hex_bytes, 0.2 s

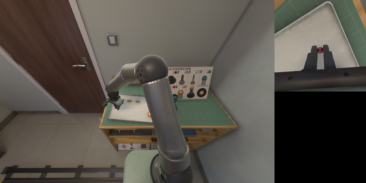R -162 628 418, 0 100 0, -87 0 50, 12. Camera 689, 0 72 69, 100 0 0

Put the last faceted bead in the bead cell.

7847515E17F97FA7FFED0
